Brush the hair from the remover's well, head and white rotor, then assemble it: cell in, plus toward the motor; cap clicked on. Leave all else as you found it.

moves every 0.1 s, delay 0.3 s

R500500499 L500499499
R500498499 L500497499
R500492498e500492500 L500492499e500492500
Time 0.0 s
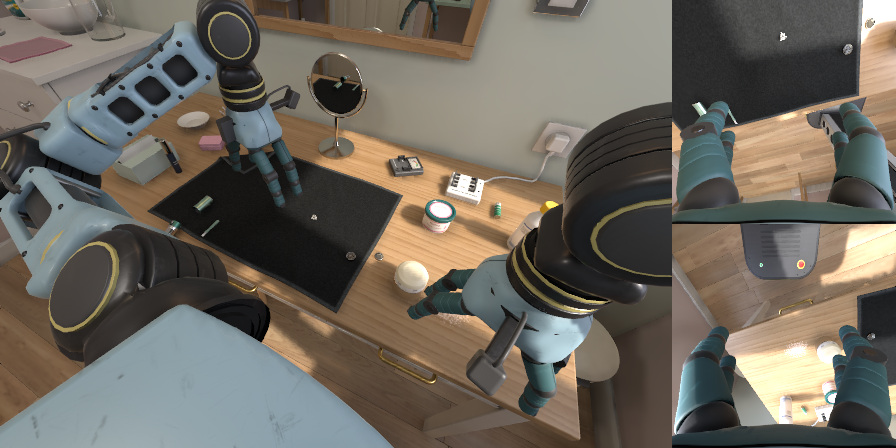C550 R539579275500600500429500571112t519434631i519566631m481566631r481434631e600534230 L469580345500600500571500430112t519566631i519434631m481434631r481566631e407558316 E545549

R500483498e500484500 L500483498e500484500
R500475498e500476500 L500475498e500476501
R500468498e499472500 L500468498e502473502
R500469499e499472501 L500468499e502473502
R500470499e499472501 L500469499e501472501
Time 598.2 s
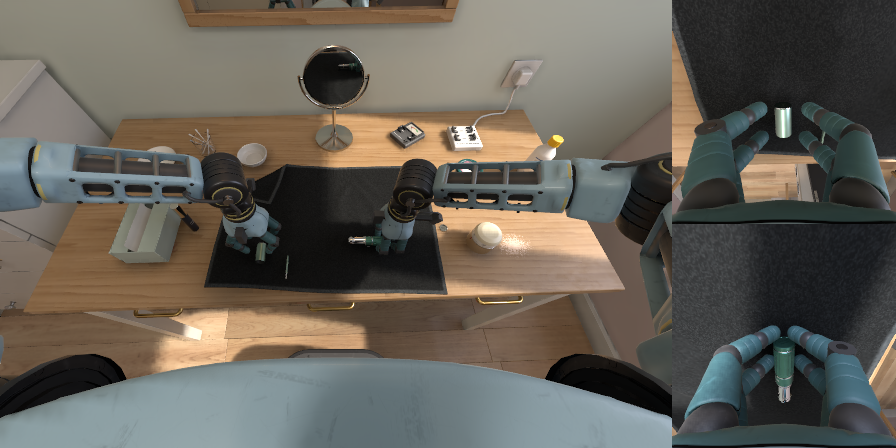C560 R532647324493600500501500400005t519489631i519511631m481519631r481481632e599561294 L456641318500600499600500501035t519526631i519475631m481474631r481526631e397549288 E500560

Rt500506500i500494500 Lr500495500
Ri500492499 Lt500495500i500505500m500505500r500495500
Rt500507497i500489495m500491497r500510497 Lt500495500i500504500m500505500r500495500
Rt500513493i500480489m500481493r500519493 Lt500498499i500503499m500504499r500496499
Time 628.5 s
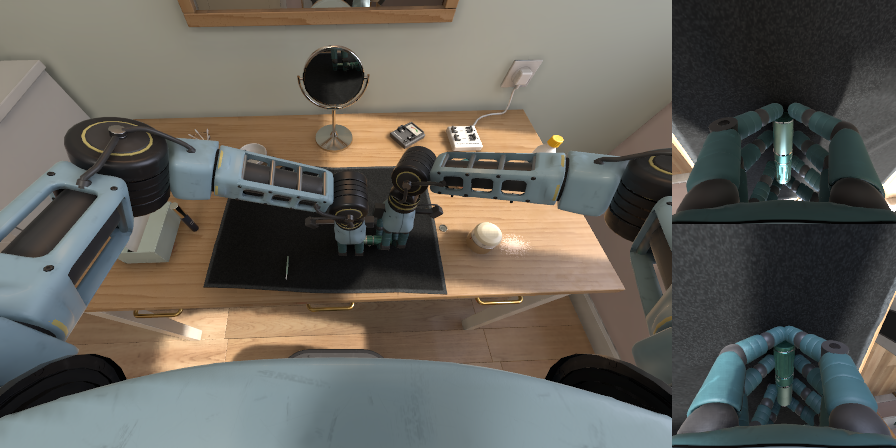C560 R532646324493599488501488401000t519496629i519506631m481517631r481484632e596562295 L510647324507599513500487599000t519507626i519497625m481483632r481516631e437561304 E500560

R497499499 L502499499t500497499i500505497m500526487r500474488
Rt500505498i500491496m500487495r500514495 L502499499t500504502i500496502m500517493r500483494
R496499499t500518490i500473482m500469484r500532483 L503499499t500495498i500509495m500529485r500471486
Rt500528481i500461466m500456469r500545468 L503499499t500483489i500524482m500543470r500457470
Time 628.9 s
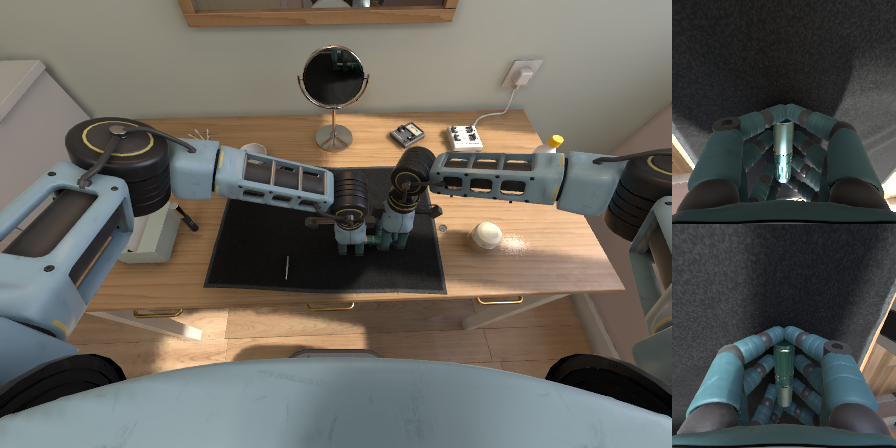C560 R532647324494599488501488401000t519493629i519507630m481518632r481483632e596562295 L510647324507599513500487599000t519507626i519497624m481483632r481516631e438561304 E500560

R496499499t500529480i500459463m500454466r500546465 Lt500479487i500528478m500546465r500454465
R495499499 L504499498
Rt499528481i500458463m500455466 Lt500480488i500526480r500455465
R494498499 L505499498
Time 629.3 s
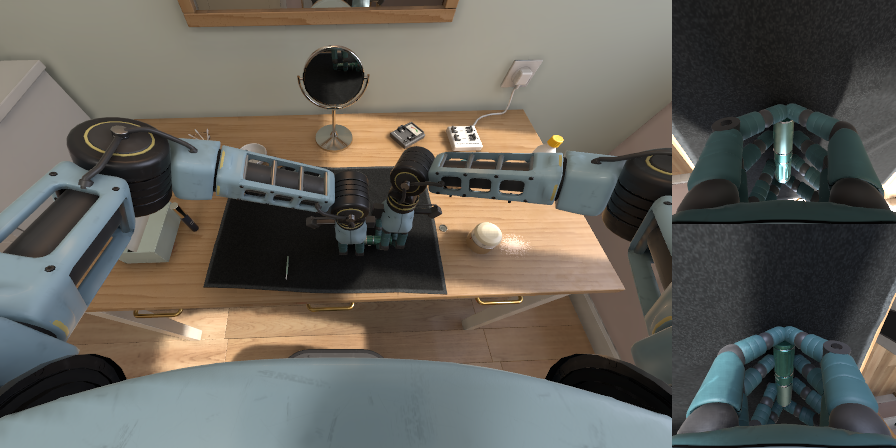C560 R532647324494599488501488401000t519496628i519505630m481516631r481484632e596562296 L510647324506599513500487599000t519508626i519497624m481483632r481516632e438561304 E500560

R494498499t499528481i500457462 Lt500479488i500527480
R493498499t500528481 L506499498
Rt500529481
R493499499i500456461 L506498498i500527479
R492498499 L507498498t500478487i500528479
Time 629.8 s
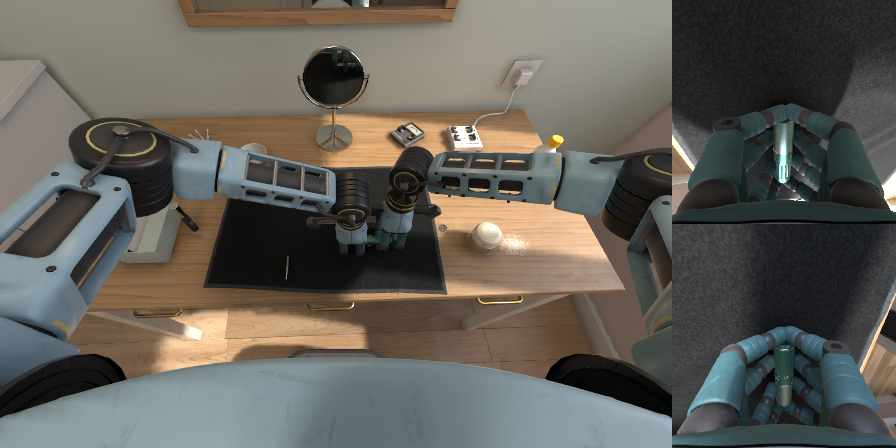C560 R531647324494599487501487401000t519497628i519506631m481516631r481484632e595562296 L510647324506599513499487599000t519507626i519498624m481483631r481515631e438561304 E500560

hold
R491498499t499529479i500455460 L508499498
Li500528478
R490498499 L509498498
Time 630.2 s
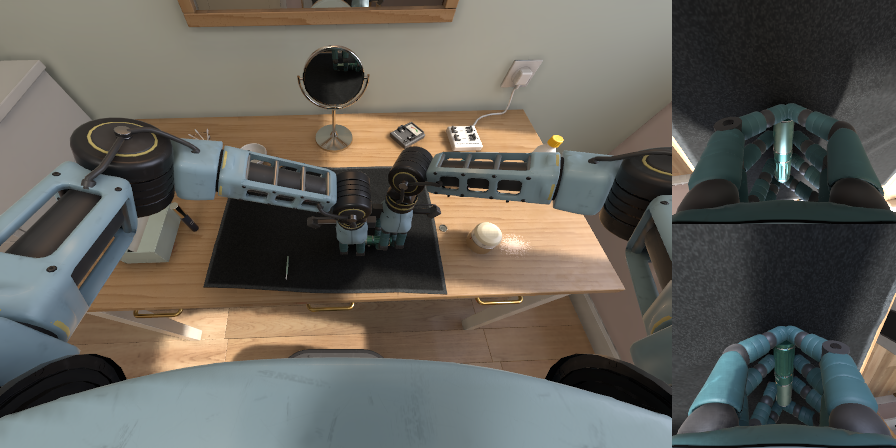C560 R531647324495599487501487401000t519498629i519507631m481516631r481484632e595562296 L511647324506599513499487599000t519507627i519498625m481483631r481515631e439561304 E500560

hold
R489498499 L510498498
hold
R488498498 L510498497
hold
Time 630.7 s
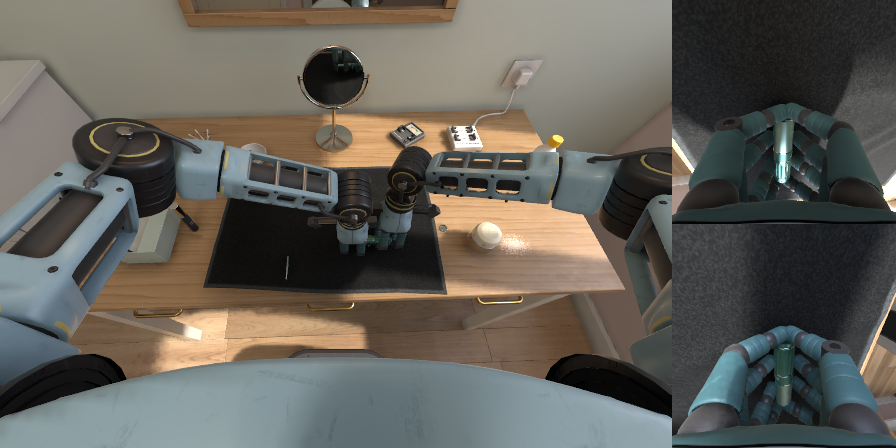C560 R531647324495599487501487401000t519498629i519507632m481516631r481484632e595562296 L511647324505599513499487599000t519507627i519498625m481483631r481515631e439561304 E500560

R500499499500500501500 L499499499500500499500
R500498499 L499498499
L500499499
hold
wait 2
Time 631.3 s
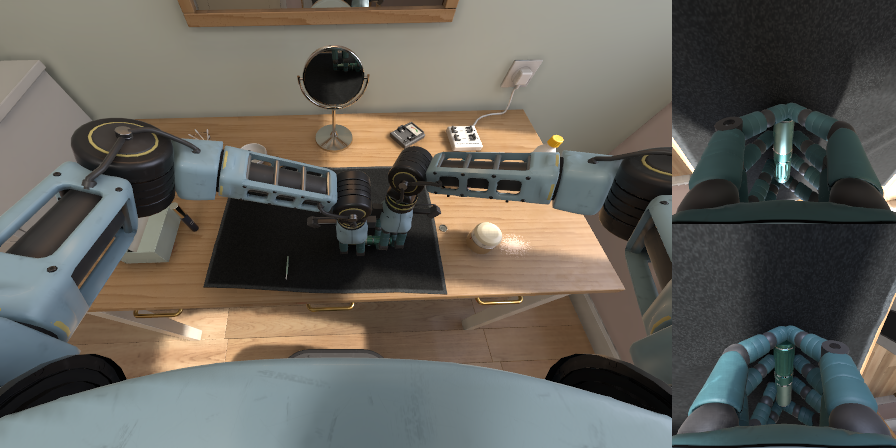C560 R532647324495599487501487401000t519498629i519507632m481516631r481484632e595562296 L510647324505599513499487599000t519507627i519498625m481483631r481515631e439561304 E500560

R499498499501500501500 L500498498500500498500
R500498499 L499498498
hold
R500499499500500501500 L499499498
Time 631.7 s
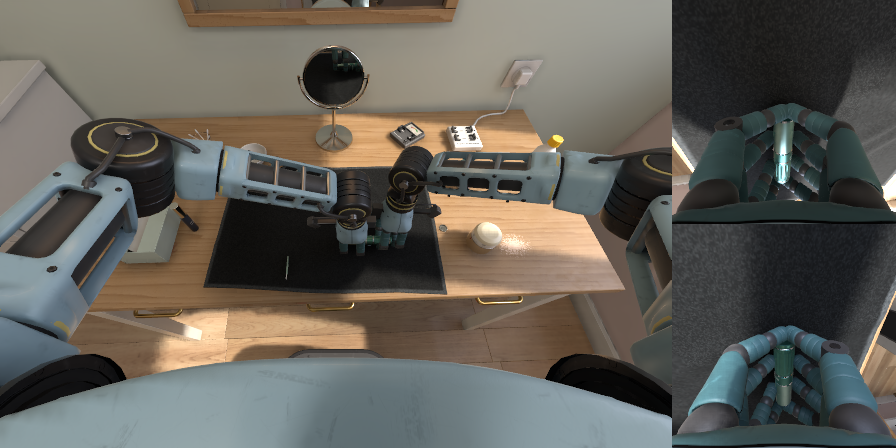C560 R532647324495599487501487401000t519498629i519507632m481516631r481484632e595562296 L510647324506599513499487599000t519507627i519498625m481483631r481515631e439561304 E500560

hold
hold
R499499499500500500500
hold
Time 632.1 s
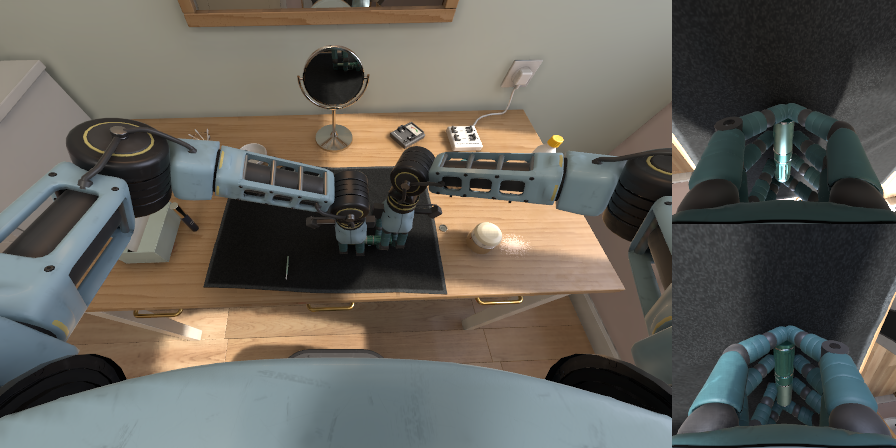C560 R532647324494599488501488401000t519498629i519507632m481516631r481484632e596562296 L510647324507599513499487599000t519507627i519498625m481483631r481515631e438561304 E500560

hold
hold
hold
R499499500
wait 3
R500499499 L499499499
R501499499 L498499499
hold
